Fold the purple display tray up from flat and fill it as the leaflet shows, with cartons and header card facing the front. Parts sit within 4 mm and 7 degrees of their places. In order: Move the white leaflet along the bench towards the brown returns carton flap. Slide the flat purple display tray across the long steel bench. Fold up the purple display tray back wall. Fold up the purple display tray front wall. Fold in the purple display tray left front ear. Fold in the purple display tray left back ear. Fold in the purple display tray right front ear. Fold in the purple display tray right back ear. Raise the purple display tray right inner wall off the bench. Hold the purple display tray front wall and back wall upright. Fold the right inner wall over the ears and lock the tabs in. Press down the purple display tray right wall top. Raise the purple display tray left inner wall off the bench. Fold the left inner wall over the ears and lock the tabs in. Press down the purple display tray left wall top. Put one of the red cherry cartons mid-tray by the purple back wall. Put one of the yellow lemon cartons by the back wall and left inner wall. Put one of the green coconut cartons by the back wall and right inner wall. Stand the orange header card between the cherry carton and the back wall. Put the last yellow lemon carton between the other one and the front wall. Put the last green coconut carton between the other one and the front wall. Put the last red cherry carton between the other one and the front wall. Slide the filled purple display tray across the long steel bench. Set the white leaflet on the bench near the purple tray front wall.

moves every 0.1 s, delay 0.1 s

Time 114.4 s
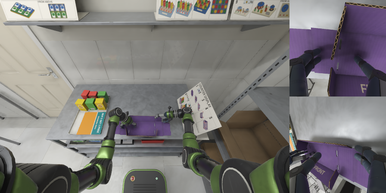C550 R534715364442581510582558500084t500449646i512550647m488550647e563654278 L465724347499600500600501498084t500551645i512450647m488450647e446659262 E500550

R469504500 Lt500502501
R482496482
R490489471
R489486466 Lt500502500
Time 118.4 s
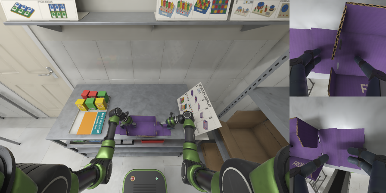C550 R544720346465593505593536499041t500472633i512530635m488530635e560659261 L465724347499600500600501498084t500551645i512450647m488450647e446659262 E500550

R520511499t500500498i500501500m500500499 Lt500503501
R513507500t500497498i500502499m500501498
R508504500t500498499i500502499m500502498
hold
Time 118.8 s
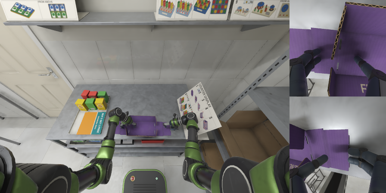C550 R552724345466594504594534499044t500469630i512531632m488530632e562659263 L465724347500600500600500498084t500551646i512450647m488450647e446659262 E500550

hold
Rt500499500m500501500 Lt500504500
Lt500504499
Lm500495500
hold
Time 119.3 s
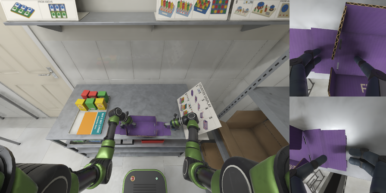C550 R553724345466594504594534499048t500467630i512532631m488532630e562659263 L465724347500600500600500498084t500551646i512450647m488450647e446659262 E500550

R497503500
R494507500
R490509500
R487507501 Lt500503500
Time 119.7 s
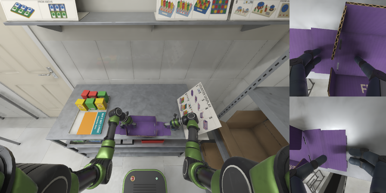C550 R552725345466594504594534499048t500467630i512532631m488532630e562659263 L465724347499600500600501498084t500551645i512450646m488450646e446659262 E500550

R488503501
hold
R494500500
R496497500i500497500m500498501 Li500503501
